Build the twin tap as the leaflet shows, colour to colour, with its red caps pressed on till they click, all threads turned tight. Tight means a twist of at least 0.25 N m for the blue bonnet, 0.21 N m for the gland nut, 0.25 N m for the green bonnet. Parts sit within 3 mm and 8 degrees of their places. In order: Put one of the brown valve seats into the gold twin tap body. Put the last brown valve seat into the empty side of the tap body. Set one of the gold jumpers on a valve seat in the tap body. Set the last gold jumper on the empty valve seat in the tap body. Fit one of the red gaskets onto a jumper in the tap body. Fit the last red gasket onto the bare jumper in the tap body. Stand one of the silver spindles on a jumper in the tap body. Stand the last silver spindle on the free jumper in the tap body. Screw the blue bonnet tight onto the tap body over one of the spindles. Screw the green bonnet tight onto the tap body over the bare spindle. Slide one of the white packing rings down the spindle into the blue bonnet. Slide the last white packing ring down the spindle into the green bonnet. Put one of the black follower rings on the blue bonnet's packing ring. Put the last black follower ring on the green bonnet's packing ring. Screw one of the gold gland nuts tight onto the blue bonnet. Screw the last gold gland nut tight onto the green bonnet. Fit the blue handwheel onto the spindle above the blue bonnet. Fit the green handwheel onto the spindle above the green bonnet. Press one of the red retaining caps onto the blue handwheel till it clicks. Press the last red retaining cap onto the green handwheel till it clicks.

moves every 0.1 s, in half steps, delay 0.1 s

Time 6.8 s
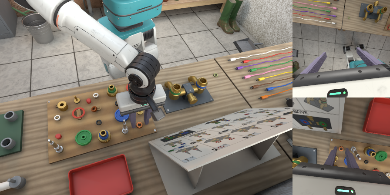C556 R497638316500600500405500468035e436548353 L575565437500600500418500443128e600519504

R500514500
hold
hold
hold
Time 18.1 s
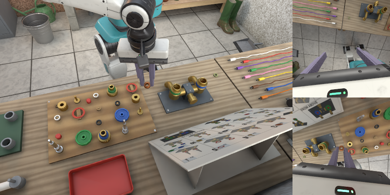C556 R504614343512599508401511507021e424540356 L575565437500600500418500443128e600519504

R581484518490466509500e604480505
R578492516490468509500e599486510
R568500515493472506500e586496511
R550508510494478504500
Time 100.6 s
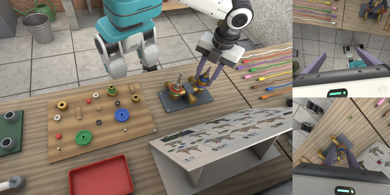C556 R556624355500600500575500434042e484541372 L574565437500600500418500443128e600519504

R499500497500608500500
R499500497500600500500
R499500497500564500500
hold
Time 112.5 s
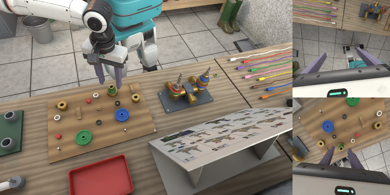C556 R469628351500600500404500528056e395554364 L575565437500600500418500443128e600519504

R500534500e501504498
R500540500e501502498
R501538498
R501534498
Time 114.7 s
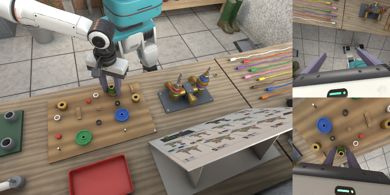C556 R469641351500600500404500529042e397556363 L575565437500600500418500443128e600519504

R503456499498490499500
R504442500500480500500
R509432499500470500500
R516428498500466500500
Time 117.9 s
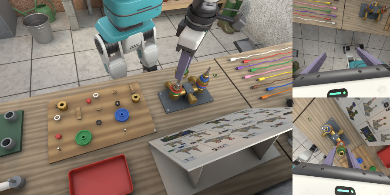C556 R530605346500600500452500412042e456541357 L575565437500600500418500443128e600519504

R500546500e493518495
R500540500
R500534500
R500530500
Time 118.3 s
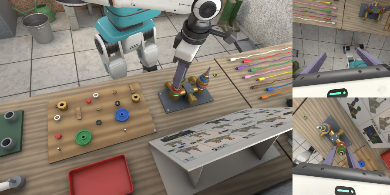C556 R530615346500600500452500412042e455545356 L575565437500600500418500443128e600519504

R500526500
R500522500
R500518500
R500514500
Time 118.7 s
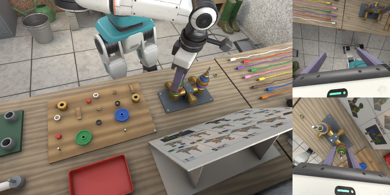C556 R530621346500600500452500412042e455548356 L575565437500600500418500443128e600519504

R500510500500508500500
R500506500500544500500
R498502499498584499500
R498502499498604499500
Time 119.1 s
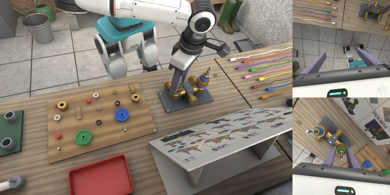C556 R530622346500600500434500425042e456549355 L575565437500600500418500443128e600519504

R500502500500608500500e501488503
R500502500502608501500
R500502500500608500500
R500502500500608500500
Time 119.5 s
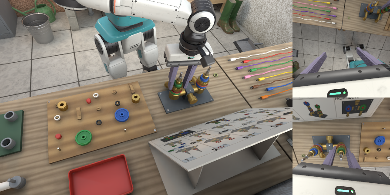C556 R530622346500600500400500496042e456547356 L574565437500600500418500443128e600519504

R500502500500608500500e503488503
R500502500500608500500
R500502500500608500500
R500502500500608500500
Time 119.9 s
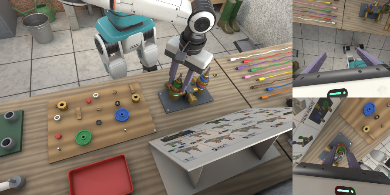C556 R530622346500600500428500569042e456545356 L574565437500600500418500443128e600519504

R500502500500608500500e502486505
R501502498500608500500
R501502498500608500500
R501502498500608500500
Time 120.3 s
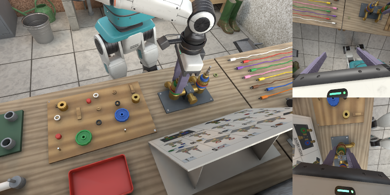C556 R530622346500600500500500600042e457542357 L574565437500600500418500443128e600520504

R501502498498608499500
R501502498498606499500e504482506
R501502498500606500500
R501502498500608500500
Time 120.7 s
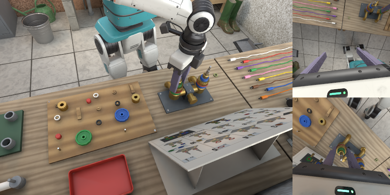C556 R530622347500600500572500569042e457539358 L574565437500600500418500443128e600519504

R501502498500608500500
R501502498498608499500e507480509
R501502498498608499500
R499502497500608500500
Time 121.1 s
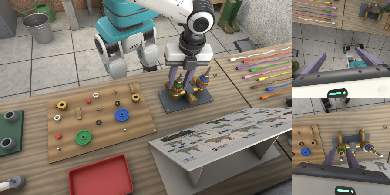C556 R530623347500600500600500496042e458536360 L574565437500600500418500443128e600519504

R499502497500608500500
R499502497500608500500
R499500497499608502500e503496503
R499502497499608502500
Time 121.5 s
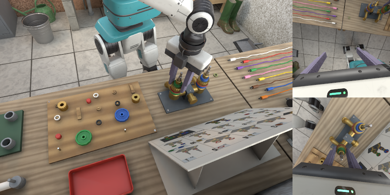C556 R530623347500600500566500425042e459532361 L575565437500600500418500443128e600519504

R499500497500600500500
R499500497500562500500
R499500497500522500500
R498500499500504500500
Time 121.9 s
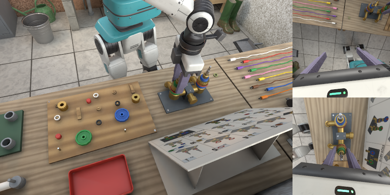C556 R530623346500600500514500401042e460531362 L575565437500600500418500443128e600519504

hold
hold
R499502497500500500514
hold
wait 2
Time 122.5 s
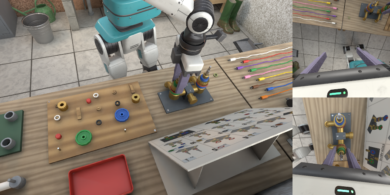C556 R530623346500600500513500401043e460531362 L575565437500600500418500443128e600519504

hold
hold
R501498503500492500500
R499500502500454500500
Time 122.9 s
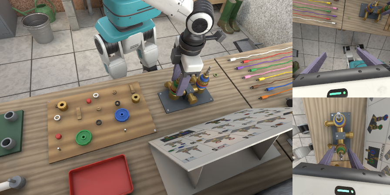C556 R530623346500600500514500401056e460531362 L575565437500600500418500443128e600519504

R500500500500412500500
R500500500500394500500
R500500500500390500500
R500500500500390500500
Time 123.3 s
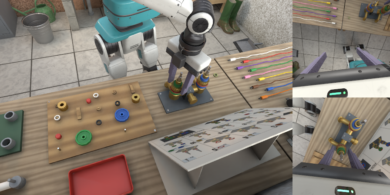C556 R530623346500600500570500428056e459534361 L574565437500600500418500443128e600519504

R500500500500390500500
R500500500500390500500e498510495
R500502500500390500500
R500500500498390499500
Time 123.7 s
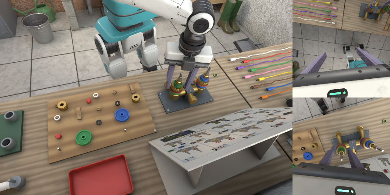C556 R530623346500600500600500503056e458538359 L574565437500600500418500443128e600519504

R500500500500392500500
R500500500500392500500
R500500500500390500500
R500500500500390500500
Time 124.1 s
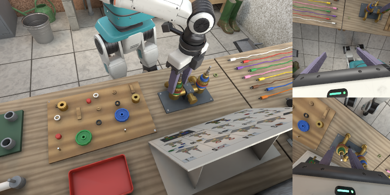C556 R530623346500600500566500575056e457541357 L575565437500600500418500443128e600519504

R500500500500390500500e499508497
R500500500500390500500
R500500500500390500500
R500502500500390500500
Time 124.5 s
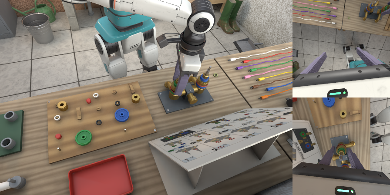C556 R530623346500600500490500599056e456543357 L575565437500600500418500443128e600519504

R500500500500390500500
R500500500500390500500
R500500500500392500500e501506498
R500500500499392502500
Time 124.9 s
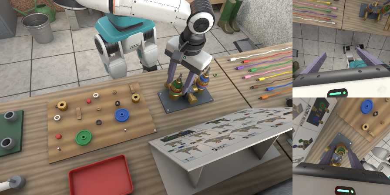C556 R530623346500600500420500560056e455547356 L575565437500600500418500443128e600519504

R500500500500390500500
R500500500500390500500
R500500500500390500500
R500500500499390502500
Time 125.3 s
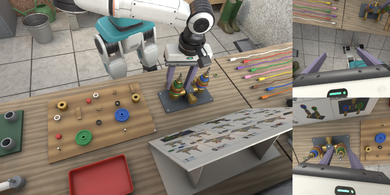C556 R530623346501600500402500482056e455548355 L574565437500600500418500443128e600519504

R500502500499390502500e502502501
R500500500500390500500
R500498500500398500500
R500500500500436500500
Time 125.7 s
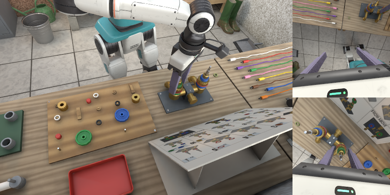C556 R530623346500600500446500416056e455550355 L575565437500600500418500443128e600519504

hold
hold
hold
R500500500500500500460
R500500500500500500460
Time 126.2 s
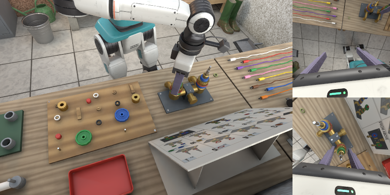C556 R530623346500600500462500408056e455551355 L575565437500600500418500443128e600519504

R500500500500500500460
R500500500500500500460
R499500497500500500490
R499500497500500500490
R499500497500524500490
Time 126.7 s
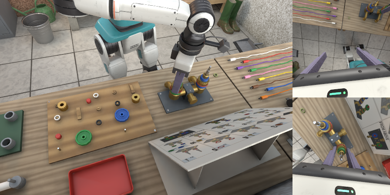C556 R530623346500600500462500407042e455551355 L575565437500600500418500443128e600519504

R501500498500568500500
R501500498500600500500
R499500497500610500500e501486503
R499500497500612500500
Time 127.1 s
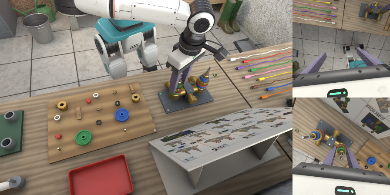C556 R530623346500600500421500439042e455550355 L574565437500600500418500443128e600519504

R499500497500612500500
R499500497500612500500
R501500498500612500500
R501500498500612500500
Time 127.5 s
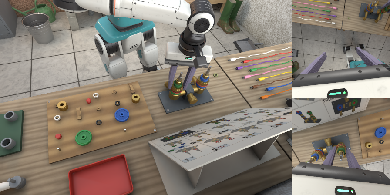C556 R530623346500600500401500517042e455548355 L575565437500600500418500443128e600519504

R499500497500610500500e503484503
R499500497500610500500
R499500497500612500500
R499500497500612500500
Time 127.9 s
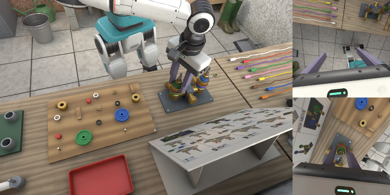C556 R530623346500600500445500584042e456546356 L575565437500600500418500443128e600519504

R499500497500612500500
R499500497500612500500
R499500497500612500500e504482506
R499500497500612500500
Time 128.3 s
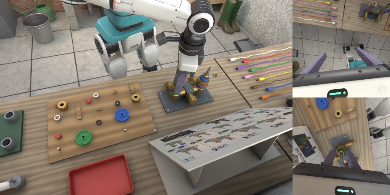C556 R530623346500600500524500597042e456544356 L575565437500600500418500443128e600519504

R499500497500612500500
R499500497500612500500
R499500497500610500500
R499500497500610500500
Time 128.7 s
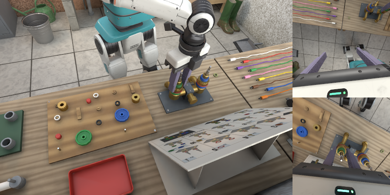C556 R530623346500600500588500548042e457541358 L575565437500600500418500443128e600519504

R499500497500612500500e505480509
R499500497500612500500
R499500497500612500500
R499500497500612500500
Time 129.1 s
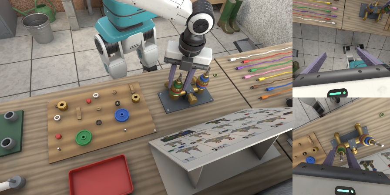C556 R530623346500600500595500469042e458537359 L575565437500600500418500443128e600519504

R499500497499612502500
R499500497499612502500
R499500497499612502500
R499500497500586500500e510478513
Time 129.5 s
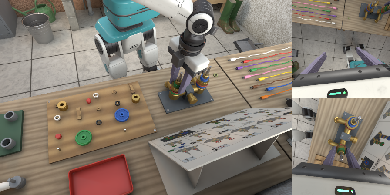C556 R530623346500600500541500409042e459534361 L575565437500600500418500443128e600519504

R499500497500542500500
hold
hold
R499500497499502502514
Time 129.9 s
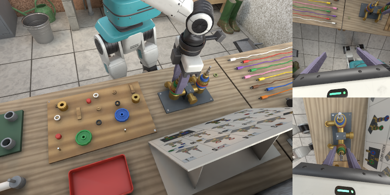C556 R530623346500600500514500401042e460531362 L575565437500600500418500443128e600519504

hold
hold
hold
R500500500500492500500
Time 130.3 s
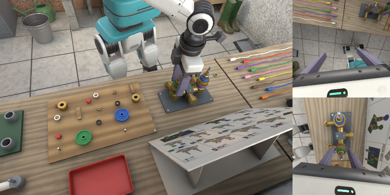C556 R530623346500600500513500401056e461531362 L574565437500600500418500443128e600519504

R501500503500456500500
R501500503500416500500
R500500500500396500500
R500500500500392500500
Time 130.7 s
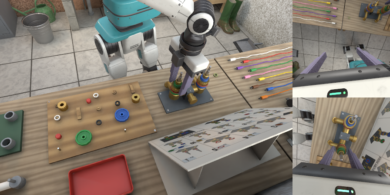C556 R530623346500600500553500415056e460533361 L575565437500600500418500443128e600519504

R500500500500392500500
R500500500500392500500
R500500500500394500500
R500500500500394500500
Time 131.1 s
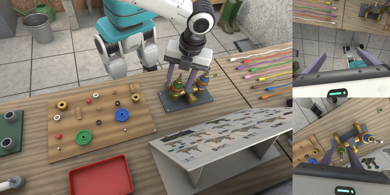C556 R530623346500600500598500480056e458537359 L575565437500600500418500443128e600519504

R500500500500392500500
R500500500500392500500
R500500500500392500500e497508497
R500500500500394500500
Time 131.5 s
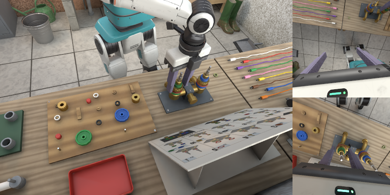C556 R530623346500600500582500557056e457541358 L575565437500600500418500443128e600519504

R500500500500394500500
R500502500502392501500
R500500500500392500500
R500500500500392500500
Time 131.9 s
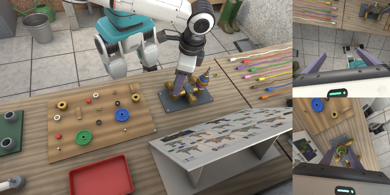C556 R530623346500600500516500599056e456543357 L574565437500600500418500443128e600519504

R500500500500392500500e499508497
R500500500500394500500
R500500500500394500500
R500500500500392500500
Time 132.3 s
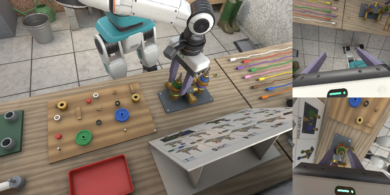C556 R530623346500600500440500580056e456546356 L575565437500600500418500443128e600519504

R500500500500392500500
R500502500500392500500e498504499
R500500500499394502500
R500498500499394502500
